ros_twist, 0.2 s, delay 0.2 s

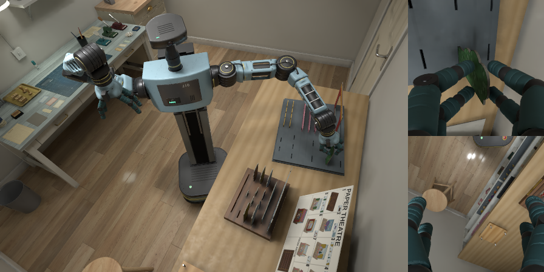R 367 -184 570, 0 0 -100, 0 100 0, 112, tips 19 -66 131, 19 66 131, -19 66 131, -19 -66 131. L 396 686 126, 14 33 -93, 37 86 36, 14, tips 19 21 131, 19 -10 131, -19 -10 131, -19 21 131. Base. Camera 998 146 1162, -61 -5 -79, 8 99 -13

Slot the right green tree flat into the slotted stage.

right_twist: {linear: {x: 0.000, y: 0.000, z: 0.000}, angular: {x: 0.00, y: 0.00, z: 0.00}}
right_gripper: {position: 0.112}
right_thumb: {thumb_x: 0.000, thumb_y: 0.000, thumb_z: 0.000}
right_index: {index_x: 0.000, index_y: 0.000, index_z: 0.000}
right_middle: {middle_x: 0.000, middle_y: 0.000, middle_z: 0.000}
right_ring: {ring_x: 0.000, ring_y: 0.000, ring_z: 0.000}
left_twist: {linear: {x: 0.000, y: 0.000, z: 0.000}, angular: {x: 0.00, y: 0.00, z: 0.00}}
left_gripper: {position: 0.000}
left_thumb: {thumb_x: 0.000, thumb_y: -0.005, thumb_z: 0.000}
left_index: {index_x: 0.000, index_y: 0.011, index_z: -0.008}
left_middle: {middle_x: 0.000, middle_y: 0.016, middle_z: -0.008}
left_ring: {ring_x: 0.000, ring_y: -0.013, ring_z: -0.002}
cmd_vel: {linear: {x: 0.000, y: 0.000}, angular: {z: 0.00}}
